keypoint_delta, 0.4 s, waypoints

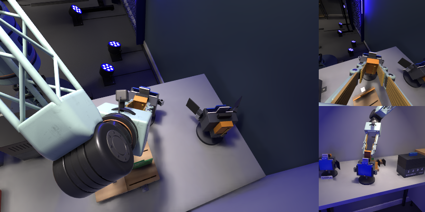R -18 521 297, 15 72 68, 98 -1 -20, 43. Camera 714, 8 86 50, 100 -10 0

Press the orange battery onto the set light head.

R498518507511493504492494507
